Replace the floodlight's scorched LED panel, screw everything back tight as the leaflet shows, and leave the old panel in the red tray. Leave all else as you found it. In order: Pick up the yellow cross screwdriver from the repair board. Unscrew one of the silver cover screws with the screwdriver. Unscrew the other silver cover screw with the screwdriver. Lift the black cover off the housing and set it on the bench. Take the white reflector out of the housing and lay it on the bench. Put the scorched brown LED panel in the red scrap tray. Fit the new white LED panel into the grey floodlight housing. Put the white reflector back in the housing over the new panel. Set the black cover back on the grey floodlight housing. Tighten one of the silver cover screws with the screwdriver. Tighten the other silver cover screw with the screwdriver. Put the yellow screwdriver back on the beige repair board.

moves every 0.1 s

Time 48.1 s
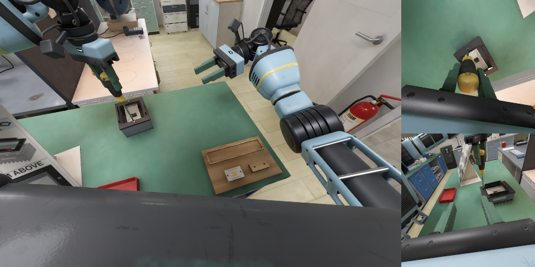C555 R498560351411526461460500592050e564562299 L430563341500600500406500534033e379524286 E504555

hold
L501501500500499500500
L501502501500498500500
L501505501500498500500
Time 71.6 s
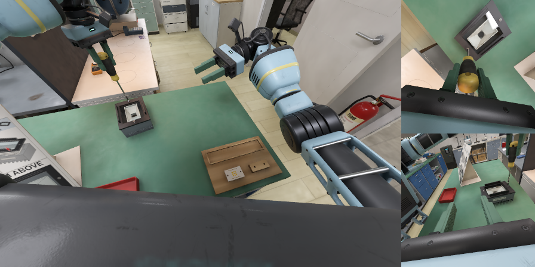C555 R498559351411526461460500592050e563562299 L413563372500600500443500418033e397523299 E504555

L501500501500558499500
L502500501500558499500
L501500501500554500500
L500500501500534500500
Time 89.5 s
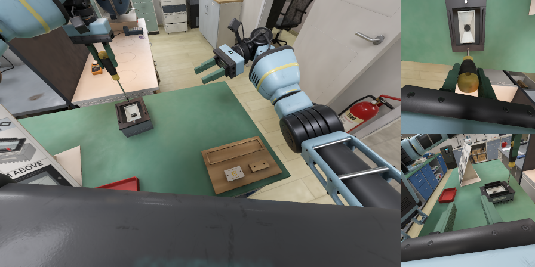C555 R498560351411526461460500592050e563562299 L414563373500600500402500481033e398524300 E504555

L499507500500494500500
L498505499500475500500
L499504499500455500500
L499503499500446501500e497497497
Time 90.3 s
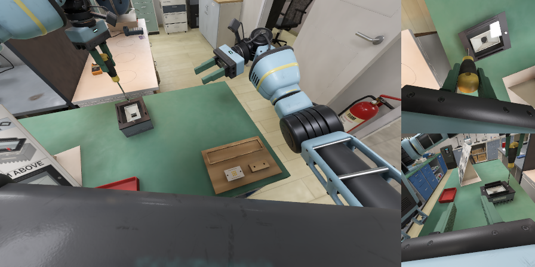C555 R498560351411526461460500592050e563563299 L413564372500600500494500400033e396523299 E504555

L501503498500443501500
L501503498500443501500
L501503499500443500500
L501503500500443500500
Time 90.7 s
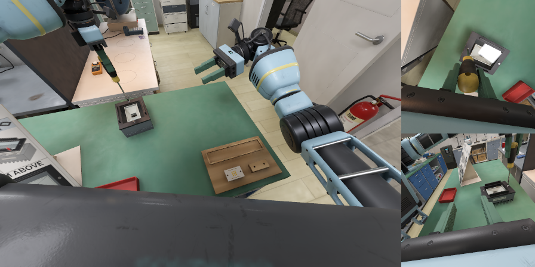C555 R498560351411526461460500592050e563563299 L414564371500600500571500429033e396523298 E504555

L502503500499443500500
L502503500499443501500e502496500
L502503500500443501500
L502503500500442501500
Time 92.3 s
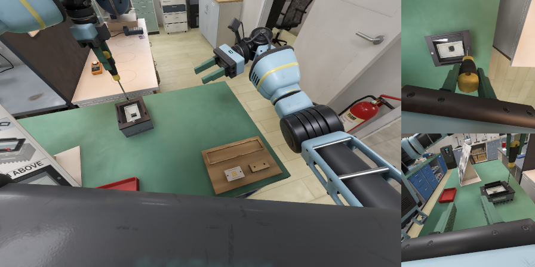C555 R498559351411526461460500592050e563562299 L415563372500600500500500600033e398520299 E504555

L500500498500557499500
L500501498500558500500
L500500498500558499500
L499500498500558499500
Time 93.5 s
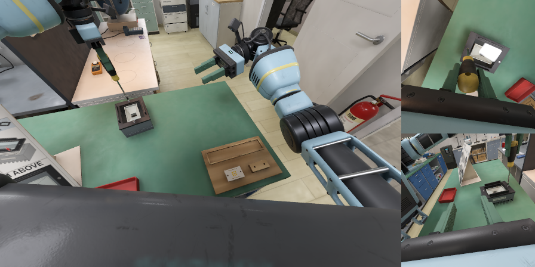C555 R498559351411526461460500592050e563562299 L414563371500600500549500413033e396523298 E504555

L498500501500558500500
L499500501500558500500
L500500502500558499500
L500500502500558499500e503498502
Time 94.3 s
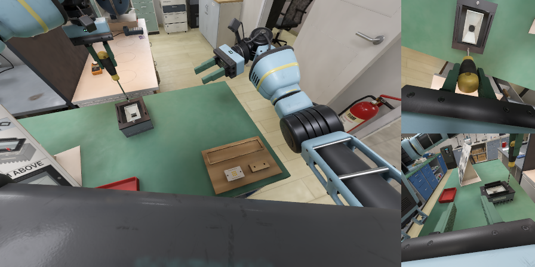C555 R498560351411526461460500592050e563562299 L414563373499600500406499465033e398523299 E504555

L501500500500527500500
hold
hold
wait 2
L499499501
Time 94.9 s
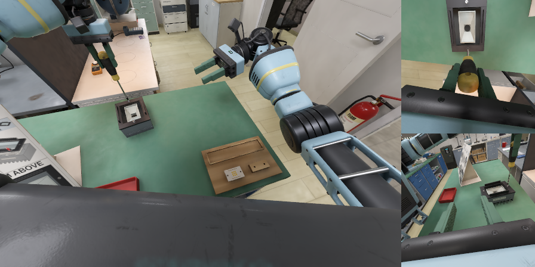C555 R498560351411526461460500592050e563562299 L414563373499600500402499479033e398524299 E504555

L499500501500498500500
L500503500
L500506500500494500500
L499505500500475500500
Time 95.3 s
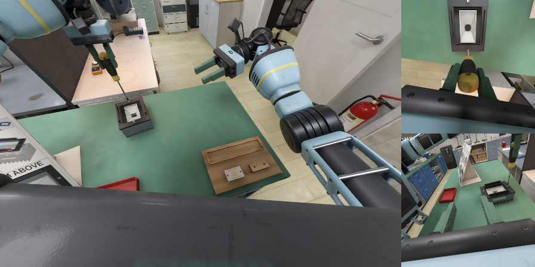C555 R498560351411526461460500592050e563562299 L414564373500600500403499475033e398524300 E504555

L499503499500455500500
L499502499500445501500
L500502499500443501500
L500502499500443501500e497498497
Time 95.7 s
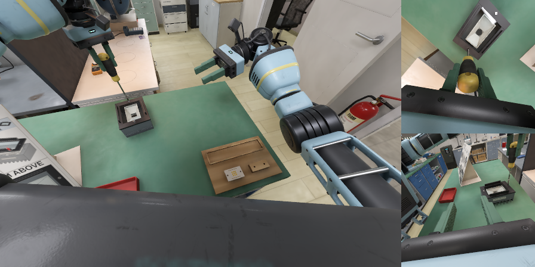C555 R498560351411526461460500592050e563563299 L414564372500600499447499415033e397524299 E504555

L500502499500443501500
L500502499500443501500
L501502499500443501500
L501502499500443501500
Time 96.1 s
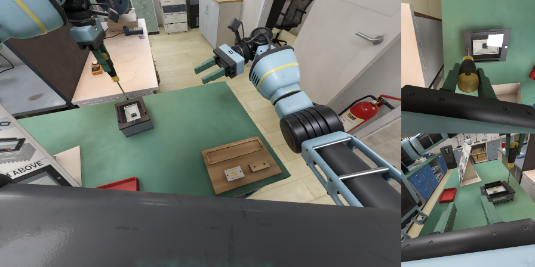C555 R498559351411526461460500592050e563563299 L414564372500600499529499404033e397523299 E504555

L501502499500443501500
L501502499501443501500e497497498
L501502500500443501500
L501502500500443500500
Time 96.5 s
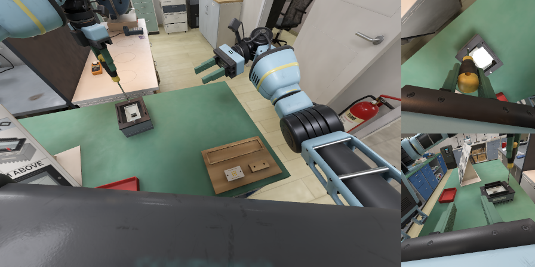C555 R498559351411526461460500592050e563562299 L414564372500600499591500459033e396522299 E504555

L502503501500444501500
L502503501500443501500
L501503501500442501500
L501503502500441501500
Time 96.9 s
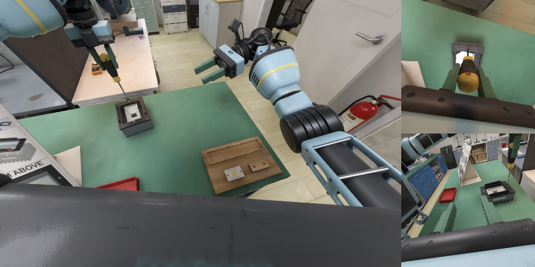C555 R498560351411526461460500592050e563563299 L415564372500600500591500542033e397522299 E504555

L501503502500441501500e502497500
L501503502500441501500
L500503502500441501500
L499503502500440501500
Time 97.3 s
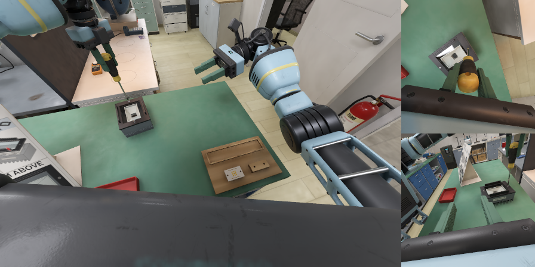C555 R498560351411526461460500592050e563563299 L415564372500600500524500597033e398521299 E504555

L499503502500440501500
L499501502500452500500
L499498501500481500500
L500495500500511500500
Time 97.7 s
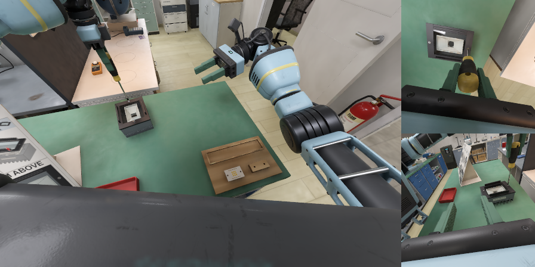C555 R498560351411526461460500592050e563562299 L415564373500600499462500592033e398521299 E504555

L501495499500536500500
L501497498500552499500
L501500498500557499500
L500500499500558499500e498498497
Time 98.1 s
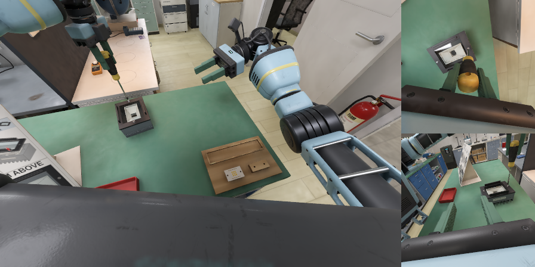C555 R498559351411526461460500592050e563562299 L415563372500600500529500596033e398521299 E504555

L499500499500558499500
L499499498500558499500
L499500498500558499500
L499500499500558499500
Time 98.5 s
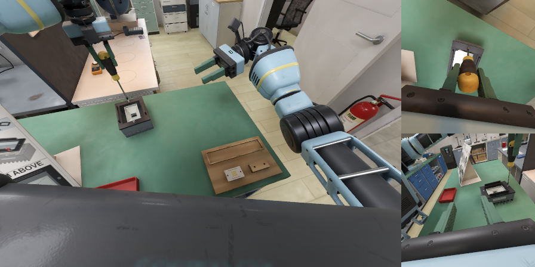C555 R498559351411526461460500592050e563562299 L415563372500600499592500539033e397521298 E504555

L499500500500558499500
L499500500501558499500
L498500500501558499500
L498500500500558499500
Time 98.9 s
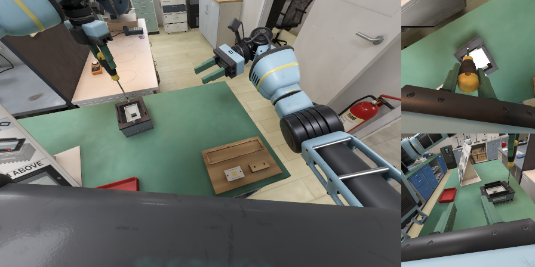C555 R498559351411526461460500592050e563562299 L414563371500600500589500455033e396522298 E504555

L498500500500558499500
L499500501500558499500
L499500501500558500500
L499500501500558500500e502499501
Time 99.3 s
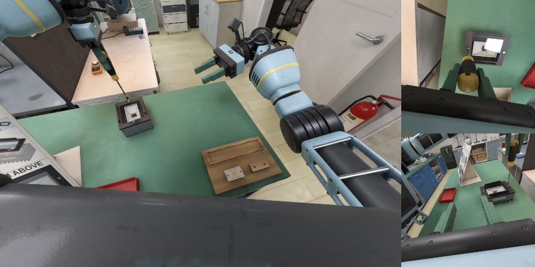C555 R498559351411526461460500592050e563562299 L414563372500600500533500406033e397523299 E504555

L500500502500558499500
L500499502500558499500
L500500502500558499500
L500500502500558499500
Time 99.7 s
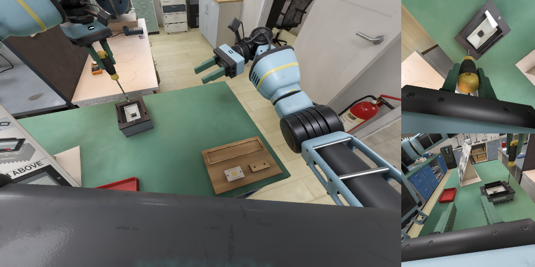C555 R498559351411526461460500592050e563562299 L413563372500600500440500420033e398523299 E504555

L501500501500558499500
L501499501500549500500
L501500500500527500500
L500500500
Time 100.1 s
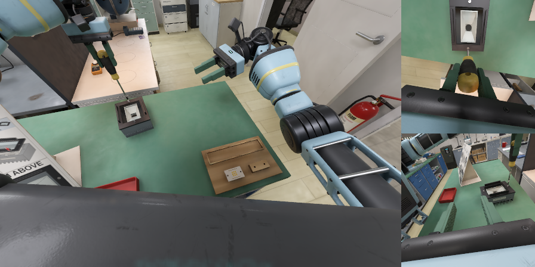C555 R498559351411526461460500592050e563562299 L414563373500600499403500475033e398524300 E504555

L500500500500501500500
hold
L500500500
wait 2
L500504500500499500500
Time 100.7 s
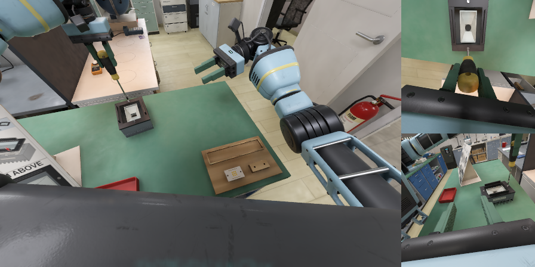C555 R498559351411526461460500592050e564562299 L414563373500600500403500476033e399524300 E504555

L500507499500495500500
L499505499500476500500e497498498
L499503499500455500500
L499503499500446501500
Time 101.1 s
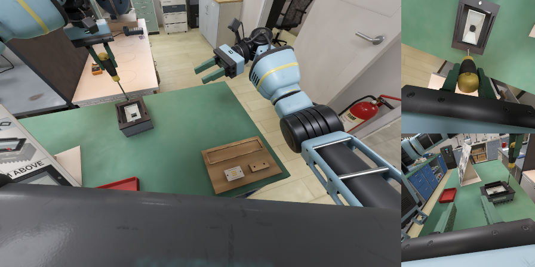C555 R498559351411526461460500592050e563562299 L413564373500600500417500444033e397524299 E504555

L500503499500445501500
L500503499500444501500
L500503499500444500500
L500503499500445500500
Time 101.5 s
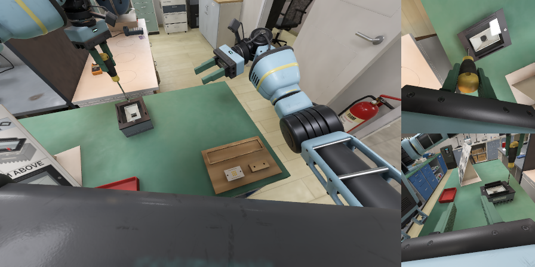C555 R498560351411526461460500592050e563563299 L413564372500600500486500401033e396523299 E504555

L500503499500445500500
L501503499500444501500
L501503500500444501500
L501503500500444501500
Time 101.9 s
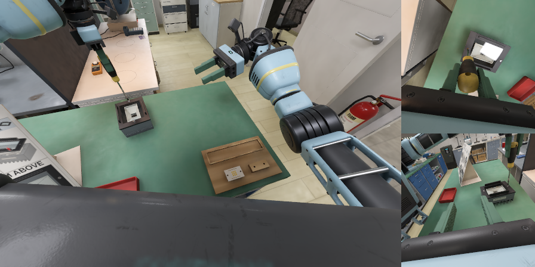C555 R498560351411526461460500592050e563563299 L414564372500600500564500423033e396523299 E504555

L501503500500444501500e499497498
L501503500500444501500
L502503501500444501500
L502503501500444501500
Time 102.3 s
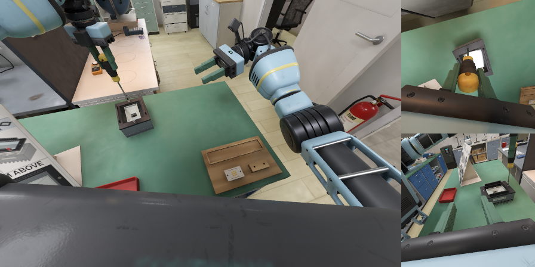C555 R498560351411526461460500592050e563563299 L415564371500600500600500496033e396522298 E504555

L501503502500445501500
L500503502500445500500
L500503502500444501500
L501503502500444501500
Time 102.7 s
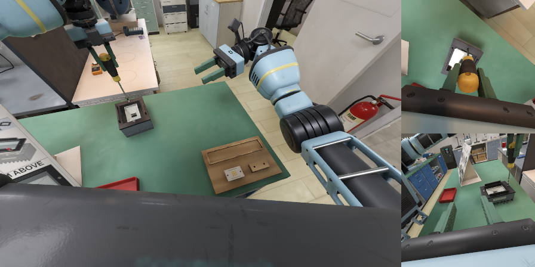C555 R498560351411526461460500592050e563563299 L415564372500600500570500571033e397522299 E504555

L501503502500444501500
L500503502500444501500e502495500
L499503502500445501500
L499503502500445501500
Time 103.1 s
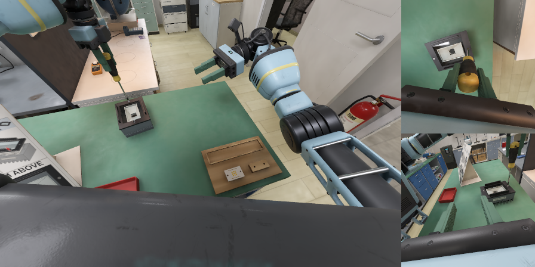C555 R498560351411526461460500592050e563563299 L415564372500600500495500600033e398520299 E504555

L499503502500444501500
L498503502500444501500
L498503501500448501500
L498503501500467500500
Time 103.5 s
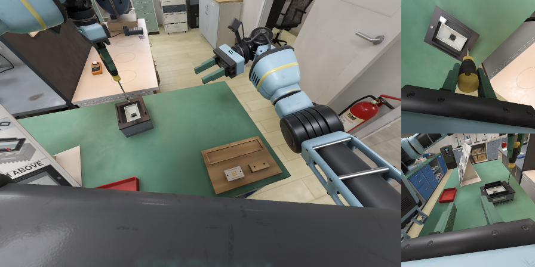C555 R498559351411526461460500592050e563562299 L415564373500600500424500565033e398520299 E504555

L499503500500488500500
hold
hold
L499485500500500500500
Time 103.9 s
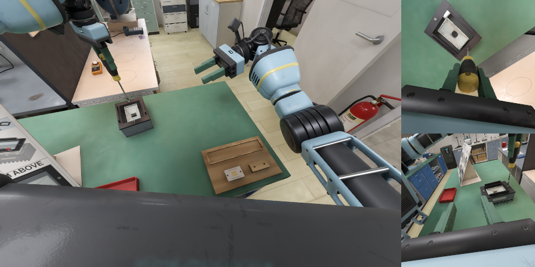C555 R498559351411526461460500592050e563562299 L415564373500600500417500556033e398520299 E504555

L496468500503502499500
L488457501512511496500
L479460501520519494500
L477469501522523495500
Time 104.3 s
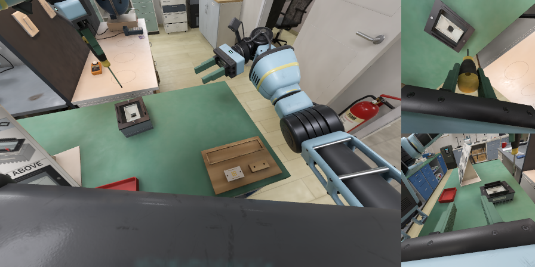C555 R498559351411526461460500592050e563562299 L409548373506599516426493567033e390515292 E504555

L481481502519523498500
L490491502511514500500
L498497501504504500500
hold
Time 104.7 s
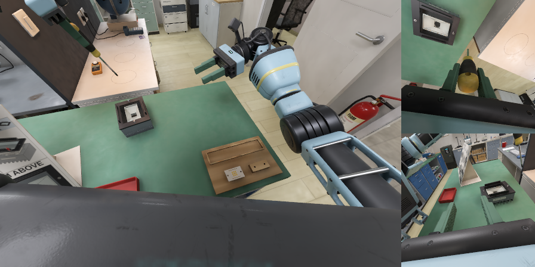C555 R498559351411526461460500592050e564562299 L405543374512594532442481579033e381516285 E504555

L500500500500500500500
hold
hold
B499503500
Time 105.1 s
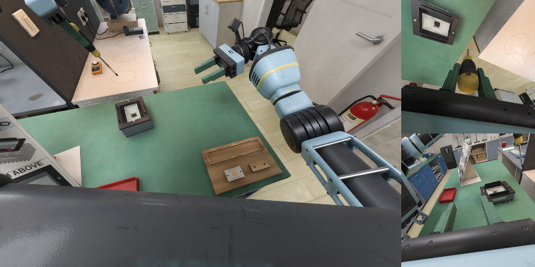C555 R498559351411526461460500592050e564562299 L405543374512594532442481579033e381516285 E504555

B496508501
B492513501
B489519502
B487524502
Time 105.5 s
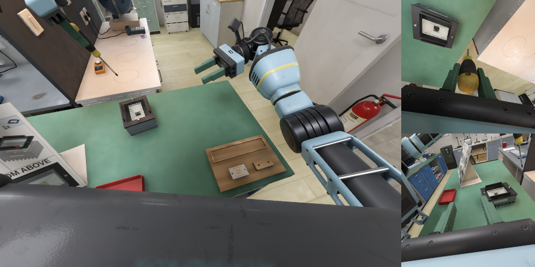C555 R498559351411526461460500592050e563562299 L404543374512594532442481579033e381516285 E504555

B485528502
B484531502
B482533503
B481535503
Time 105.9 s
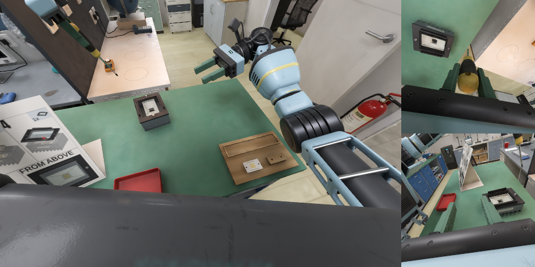C555 R498559351411526461460500592050e563562298 L404543374512594532442481579033e381516285 E504555

B480536503
B481535503
B481534503
B482532503
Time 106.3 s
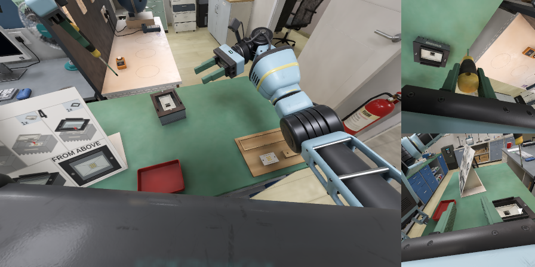C555 R498559351412526461460500592050e562562298 L405543374512594532442481579033e379516284 E504555

B484530503
B486527503
B488522502
B490517501
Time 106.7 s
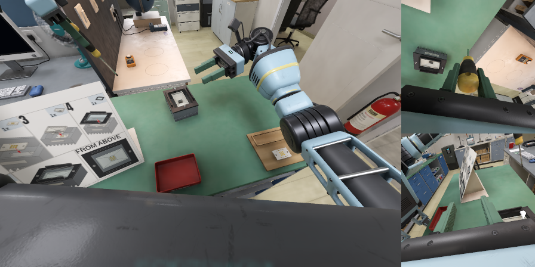C555 R498559351412526461460500592050e564562299 L405543374513594532442481579033e382516285 E504555

B493512501
B496507501
hold
hold
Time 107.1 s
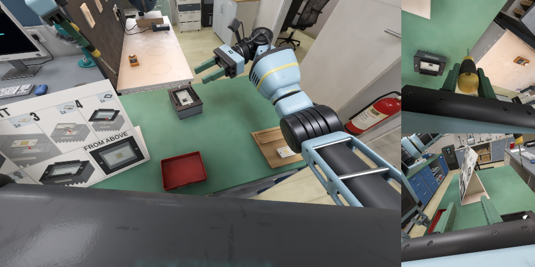C555 R498559351412526461460500592050e564562299 L405543374512594532442481579033e382516286 E504555

hold
hold
hold
E499500
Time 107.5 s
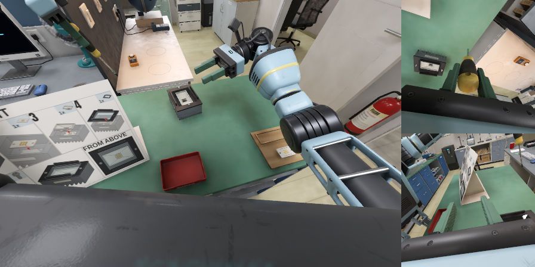C555 R498559351411526461460500592050e564562299 L405543374512594532442481579033e381516285 E504555

E484494
E457484
E430474
E420470
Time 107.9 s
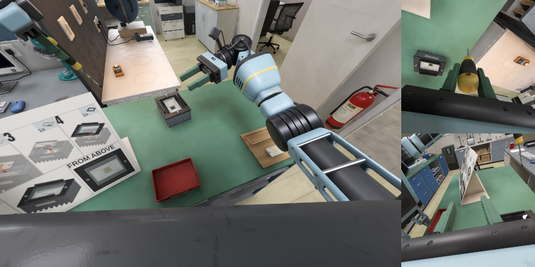C552 R481560348418526449447500585050e553563306 L385544358508594533431481570033e375517267 E496552

E433475
hold
hold
hold
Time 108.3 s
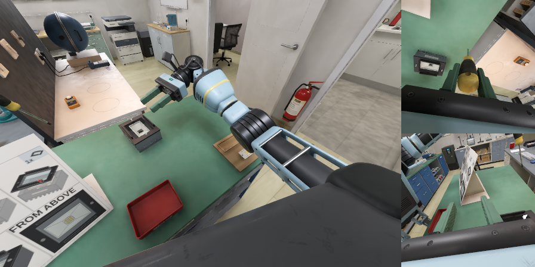C547 R455562340432526432429500571050e535565315 L360546328500594534417481553033e370518237 E482547

hold
hold
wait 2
R495505506500508496474
R490510512500516492500
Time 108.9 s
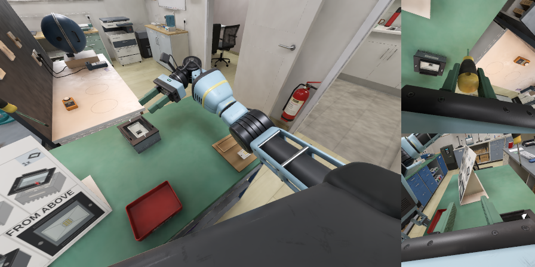C547 R453563341430527434432501573049e536566316 L359546327500594534417481552033e370518236 E482547

R486515517500523489500
R484517520500527487500
R484519522500529486500
R484519523500530486500
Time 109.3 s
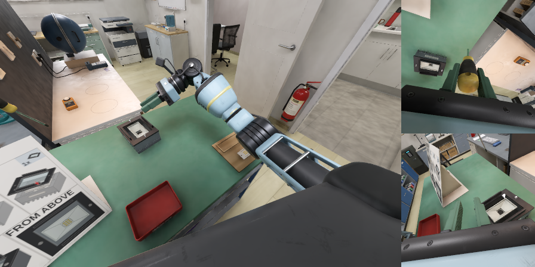C547 R447570349417542464466511593024e542573315 L359546327500594534417481552033e370518236 E482547

R484520523500530485500
R485519523501530485500e499501500
R486519523501531485500e493497499
R487519522500531485500
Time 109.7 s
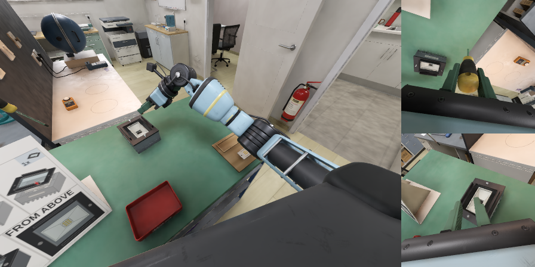C547 R441579359421561502513514598024e542573315 L359546327500594534417481552033e370518236 E482547

R488518523500530485500
R489520522500530485500
R490520521501530485500
R491521519501527486500
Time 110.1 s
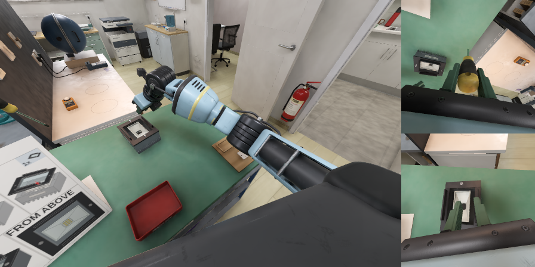C547 R436587369444576533556506583024e531567314 L359546327500594534417481552033e370519236 E482547

R495524512501518491500
R498526506500509495500
R501519503
R500506500
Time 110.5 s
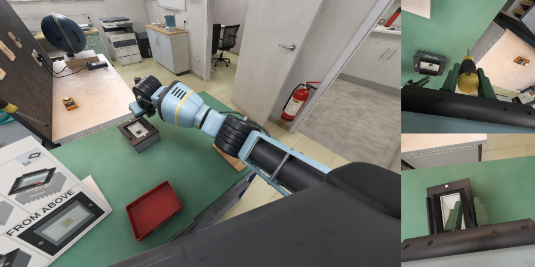C547 R434596372457580542570500572024e523565310 L359546327500594534417481552033e370519236 E482547

hold
hold
R503510498
R504519496
